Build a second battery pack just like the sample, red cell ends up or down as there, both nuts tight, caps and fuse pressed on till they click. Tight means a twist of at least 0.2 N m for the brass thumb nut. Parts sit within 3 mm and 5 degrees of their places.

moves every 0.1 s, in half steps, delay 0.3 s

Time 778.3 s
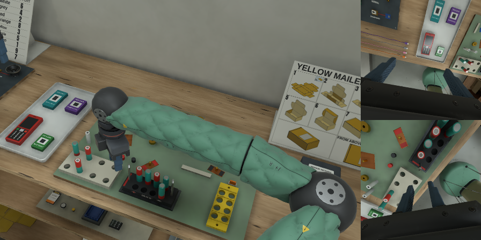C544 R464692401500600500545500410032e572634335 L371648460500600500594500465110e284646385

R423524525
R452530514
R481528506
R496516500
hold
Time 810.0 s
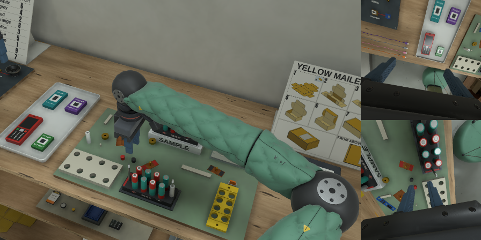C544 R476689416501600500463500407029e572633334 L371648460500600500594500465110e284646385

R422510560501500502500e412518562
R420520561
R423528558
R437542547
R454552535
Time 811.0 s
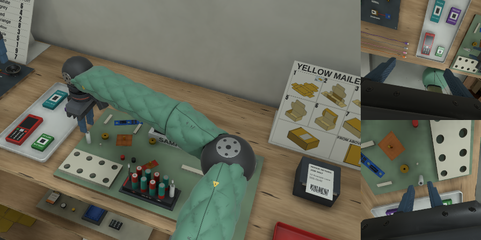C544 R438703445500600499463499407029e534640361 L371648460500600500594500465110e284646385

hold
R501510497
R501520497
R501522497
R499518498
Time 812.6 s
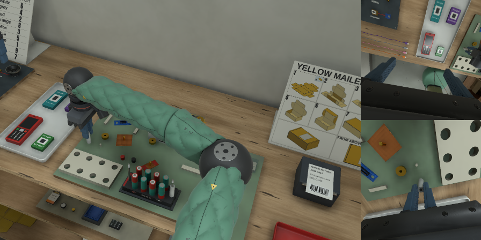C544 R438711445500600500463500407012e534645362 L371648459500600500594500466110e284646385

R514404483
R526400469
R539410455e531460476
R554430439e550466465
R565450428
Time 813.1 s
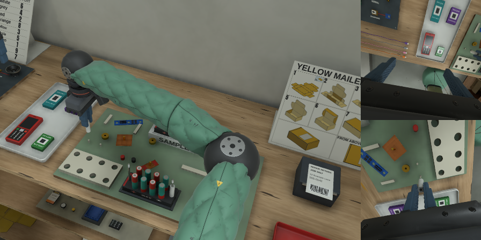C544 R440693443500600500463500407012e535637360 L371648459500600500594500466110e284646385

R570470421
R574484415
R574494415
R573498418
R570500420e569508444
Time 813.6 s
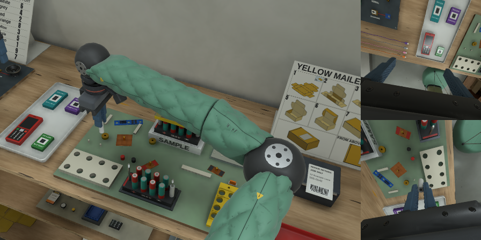C544 R456679425500600501463500407012e553628347 L371648459500600500594500466110e284646385

R564504426e560508448
R545508448
R528514468
R510510487
hold
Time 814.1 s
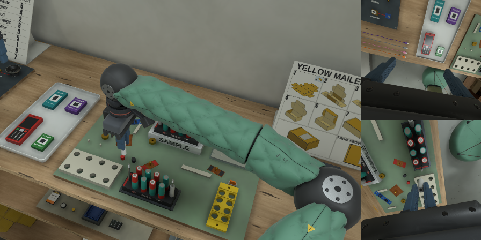C544 R474679405500600500463500407012e574628331 L371647459500600500594500466110e284646385

R501498497
hold
hold
hold
R502510499
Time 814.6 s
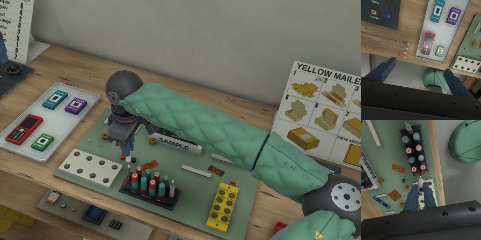C544 R476682403500600500463500407012e577629327 L371648460500600500594500466110e284646385

R500522500502500499500
R500522500
R501518497
R501516497
R501518497
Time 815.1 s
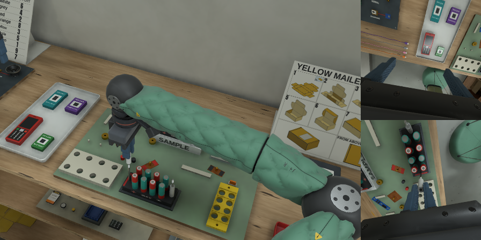C544 R476685403500600500463500407012e578631328 L371648460500600500594500466110e284646385

R501530497
R501542497
R501552497e498530512
R501554497e497528512
R501544497
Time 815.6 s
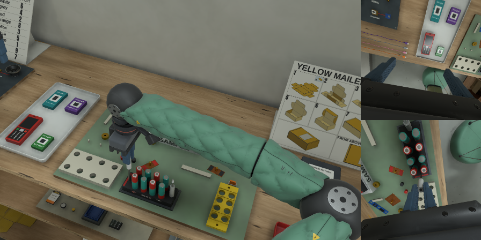C544 R476692403500600500463501407012e578634328 L371648459500600500594500466110e284646385

R501532497
R501518497
R501512497
R501506497
hold
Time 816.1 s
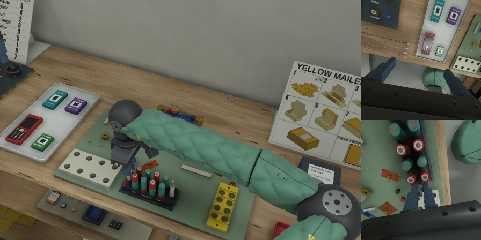C544 R476704403500600500463500407012e578639330 L371648460500600500594500466110e284646385

hold
R501496497500500500514
R501496497500500500509
hold
hold
hold
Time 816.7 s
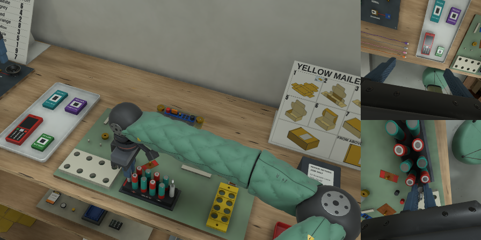C544 R476706403500600500463500407021e579641330 L371648460500600500594500466110e284646385

hold
R501476497
R503454497
R510436493
R525434491500506500540
R550450485500528500540e524478465
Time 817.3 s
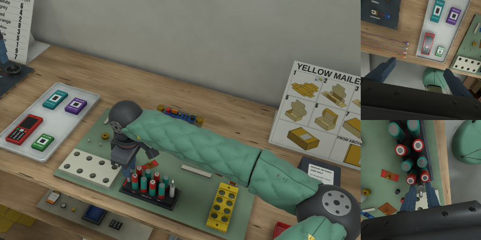C544 R476702403500600500463500407021e579640330 L371648460500600500594500466110e284646385

R576476478500552500540
R591492473500564500536
R596496471500568500500
R596498471500564500500e546502434
R597496473500564500500
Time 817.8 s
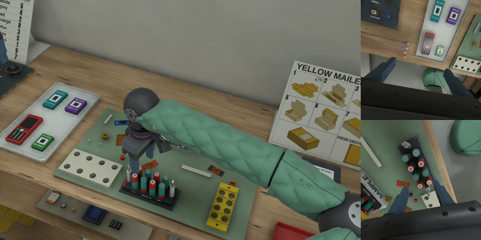C544 R489691400500600501440501420066e585633321 L371648459500600500594500466110e284646385

R597496473500566500500
R596502471500568500500
R589506474500570500500
R581510476500572500500e525508448
R574514479500574500500e518504457
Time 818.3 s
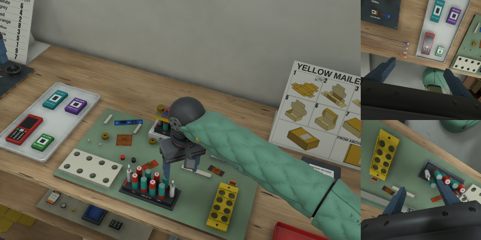C544 R515691393500600500404500471070e598634300 L371648459500600500594500466110e284646385

R567518479500570500500
R569536479500544500500
R569554479
R556566484500502500500
R535568489
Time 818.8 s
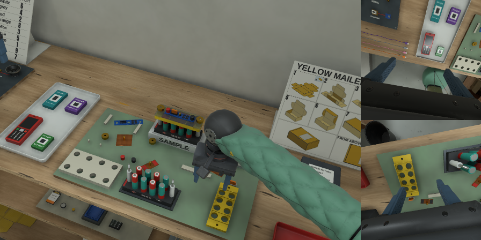C544 R535695387500600500406500534070e606636284 L371648459500600500594500466110e284646385

R515554494e501520506
R506536498
R501518497
hold
hold
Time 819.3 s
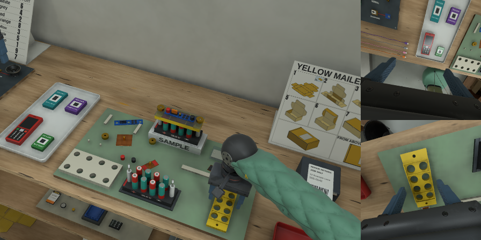C544 R546713385500600500407500536070e610645276 L371648460500600500594500466110e284646385

hold
R502506499
R502512499
R500514500
R501510502
hold
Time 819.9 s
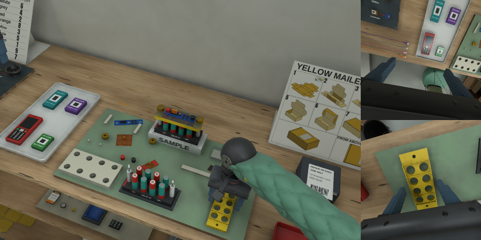C544 R546714385500600500407500536070e610646276 L371648459500600500594500466110e284646385

R501500497
R500498496500500500460
R501498497500500500460
R499498498500500500460
R499498498
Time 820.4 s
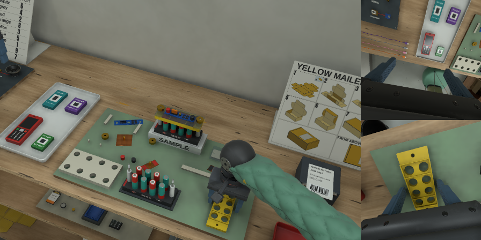C544 R546717385500600500407500536070e610647277 L371648459500600500594500466110e284646385

R501498497500500500490
R501498497500500500490
R501498497500500500490
hold
hold
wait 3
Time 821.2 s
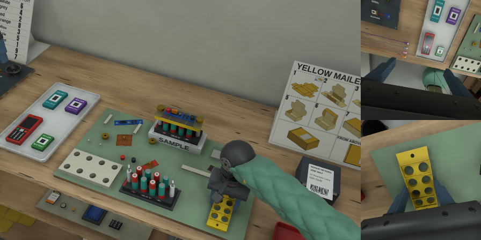C544 R546717385500600500407500536057e610647276 L371647459500600500594500466110e284646385

hold
hold
R499500498
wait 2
R500478496
R498452496
R491426500
R481408502e488462518
R465406504
R450412511500496500500
R445436513500468500500
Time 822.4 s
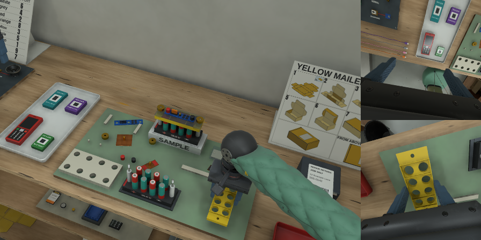C544 R544706385500600500407500536057e610644276 L371648459500600500594500466110e284646385

R448458510500440500500e480486548
R445472509500426500500e480490548
R439478511500422500500e476494556
R429486513500422500500e473500564
R419492515500420500500e468500571
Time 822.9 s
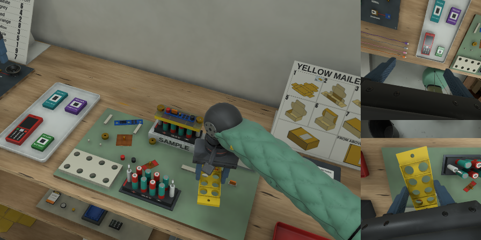C544 R531689388500600500400500507057e606635284 L371648460500600500594500466110e284646385

R418496516501420502500e466504572
R424498516501424502500e466506567
R434500514500424500500e468508562
R439500511500424500500e470510557
R441502510501444502500
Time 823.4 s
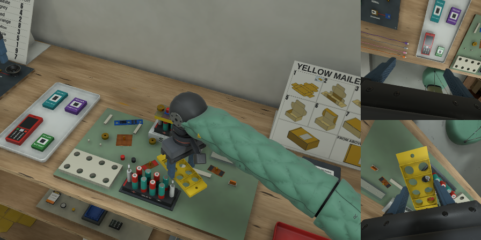C544 R511687393500600500422500438057e598633299 L371648460500600500594500466110e284646385

R439506511501466502500
R454514509500484500500
R476520504
R491514500
hold
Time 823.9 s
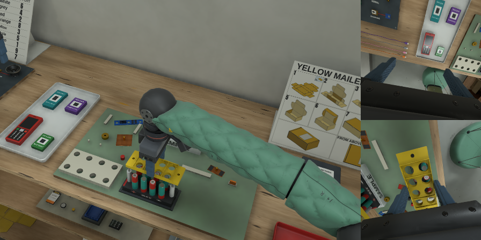C544 R494688397500600500463500407057e590634313 L371648459500600500594500466110e284646385

hold
hold
R499502498
R499508498
R501510497
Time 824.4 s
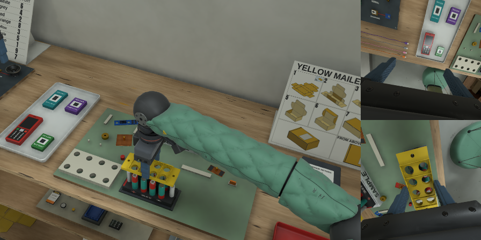C544 R492691397500600500463500407057e589636316 L371647459500600500594500466110e284646385

R501510497
R501514497
R501518497
R501518497
R501516497
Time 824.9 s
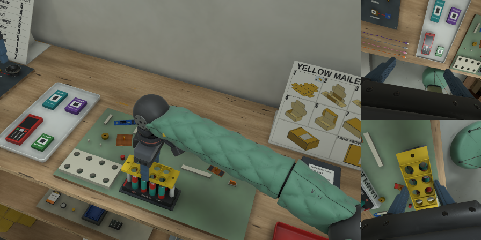C544 R491695397500600500463500407057e589637316 L371648459500600500594500466110e284646385

R501512497
R501510497
R501510497e495506509
R501508497
R501502497
